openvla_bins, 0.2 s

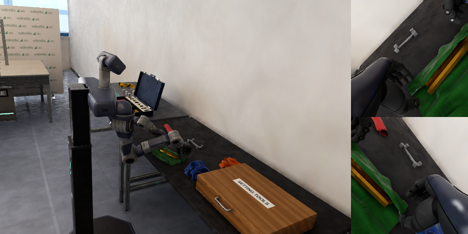R 44 257 1900, 3 89 46, 50 -41 76, 39, tips 15 20 124, 21 74 125, 4 75 125, -13 75 122, -27 76 109. L -104 195 2033, 3 89 45, -89 23 -39, 38, tips 15 -20 125, 21 -73 126, 4 -74 125, -12 -73 122, -28 -77 110. Base. Camera 1799, 8 -93 -35

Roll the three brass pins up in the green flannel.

125 126 131 124 122 128 208 128 119 128 128 136 128 128 137 128 128 134 129 128 134 127 132 129 126 124 131 134 206 128 137 128 128 119 128 128 119 128 128 118 128 129 122 127 128 128 128
